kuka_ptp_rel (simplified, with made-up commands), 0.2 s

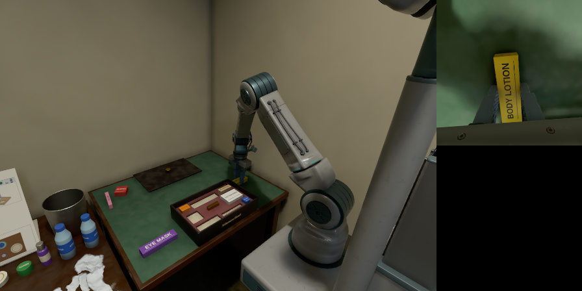R joints -6 41 -28 109 30 38 49, 528 -134 25, 0 0 -100, -100 -1 0, 29. Torso joints 448. Base. Camera -130 566 638, 69 -59 -41, -64 -77 2

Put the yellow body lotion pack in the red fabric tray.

PTP_REL {A1 -1.87, A2 -3.08, A3 -2.00, A4 0.17, A5 -2.05, A6 2.89, A7 1.85}
GRIP(21.0)
